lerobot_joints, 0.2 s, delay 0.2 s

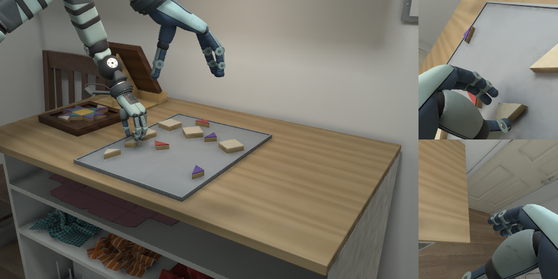R joints 157 46 55 109 72 -16 -31, 480 -251 337, 0 0 -100, 100 0 0, 81, tips 13 -10 103, 18 89 104, 3 90 105, -11 90 102. L joints 130 15 -23 114 -45 -6 -73, 442 241 43, 0 0 -100, -55 83 0, 30, tips 12 -18 104, 20 -60 105, 5 -61 105, -8 -34 55. Torso joints 686. Base. Camera 318 -913 499, 27 88 -38, 96 -29 0
{"right_j1.pos": 157.4, "right_j2.pos": 46.1, "right_j3.pos": 55.0, "right_j4.pos": 108.6, "right_j5.pos": 72.0, "right_j6.pos": -15.6, "right_j7.pos": -31.4, "right_grip.pos": 100, "right_thumb_x.pos": 12.5, "right_thumb_y.pos": -10.3, "right_thumb_z.pos": 103.3, "right_index_x.pos": 17.8, "right_index_y.pos": 89.0, "right_index_z.pos": 104.3, "right_middle_x.pos": 3.3, "right_middle_y.pos": 89.6, "right_middle_z.pos": 105.3, "right_ring_x.pos": -10.6, "right_ring_y.pos": 89.9, "right_ring_z.pos": 102.2, "left_j1.pos": 130.3, "left_j2.pos": 14.5, "left_j3.pos": -23.0, "left_j4.pos": 114.3, "left_j5.pos": -45.3, "left_j6.pos": -5.9, "left_j7.pos": -72.9, "left_grip.pos": 37, "left_thumb_x.pos": 12.1, "left_thumb_y.pos": -18.0, "left_thumb_z.pos": 104.2, "left_index_x.pos": 20.0, "left_index_y.pos": -60.3, "left_index_z.pos": 105.2, "left_middle_x.pos": 5.1, "left_middle_y.pos": -60.6, "left_middle_z.pos": 105.4, "left_ring_x.pos": -8.2, "left_ring_y.pos": -33.6, "left_ring_z.pos": 55.4, "t1.pos": 685.9, "forward.pos": 0.0, "left.pos": 0.0, "turn_left.pos": 0.0}

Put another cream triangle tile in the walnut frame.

{"right_j1.pos": 157.5, "right_j2.pos": 46.2, "right_j3.pos": 55.0, "right_j4.pos": 108.7, "right_j5.pos": 72.0, "right_j6.pos": -15.6, "right_j7.pos": -31.4, "right_grip.pos": 100, "right_thumb_x.pos": 12.5, "right_thumb_y.pos": -10.3, "right_thumb_z.pos": 103.3, "right_index_x.pos": 17.8, "right_index_y.pos": 89.0, "right_index_z.pos": 104.3, "right_middle_x.pos": 3.3, "right_middle_y.pos": 89.6, "right_middle_z.pos": 105.3, "right_ring_x.pos": -10.6, "right_ring_y.pos": 89.9, "right_ring_z.pos": 102.2, "left_j1.pos": 127.5, "left_j2.pos": 15.2, "left_j3.pos": -22.1, "left_j4.pos": 113.2, "left_j5.pos": -45.2, "left_j6.pos": -4.3, "left_j7.pos": -73.9, "left_grip.pos": 28, "left_thumb_x.pos": 13.1, "left_thumb_y.pos": -24.1, "left_thumb_z.pos": 103.2, "left_index_x.pos": 20.0, "left_index_y.pos": -57.2, "left_index_z.pos": 104.2, "left_middle_x.pos": 5.1, "left_middle_y.pos": -57.3, "left_middle_z.pos": 104.4, "left_ring_x.pos": -8.2, "left_ring_y.pos": -33.6, "left_ring_z.pos": 53.4, "t1.pos": 686.0, "forward.pos": 0.1, "left.pos": -0.1, "turn_left.pos": 0.0}
